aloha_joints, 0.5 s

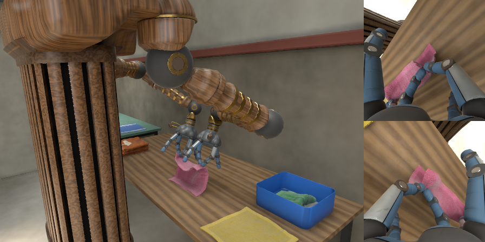R joints 16 60 -90 88 84 -95 -11, 508 85 155, -42 2 -91, 9 100 -1, 1, tips 0 -11 176, 115 0 177, -1 9 175, -129 0 171. L joints 45 91 -124 102 105 -72 -49, 516 274 154, -42 2 -91, 13 99 -4, 0, tips 0 12 175, 116 0 177, -1 -8 173, -129 0 171. Torso joints 459. Base. Camera -314 -770 649, 62 76 -22, 77 -64 -4
[0.791, 1.594, -2.170, 1.783, 1.829, -1.261, -0.856, 0.00, 0.000, 0.012, 0.175, 0.116, 0.000, 0.177, -0.001, -0.008, 0.173, -0.129, 0.000, 0.171, 0.274, 1.053, -1.562, 1.541, 1.472, -1.664, -0.196, 0.00, 0.000, -0.011, 0.176, 0.115, 0.000, 0.177, -0.001, 0.009, 0.175, -0.129, 0.000, 0.171, 0.459, 0.000, 0.000, 0.000]

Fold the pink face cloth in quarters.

[0.786, 1.583, -2.172, 1.764, 1.825, -1.262, -0.863, 0.00, 0.000, -0.001, 0.167, 0.115, 0.000, 0.177, 0.000, 0.007, 0.162, -0.130, 0.000, 0.170, 0.269, 1.049, -1.563, 1.521, 1.467, -1.660, -0.211, 0.00, 0.000, 0.002, 0.167, 0.115, 0.000, 0.177, 0.000, -0.011, 0.161, -0.130, 0.000, 0.171, 0.459, 0.000, 0.000, 0.000]
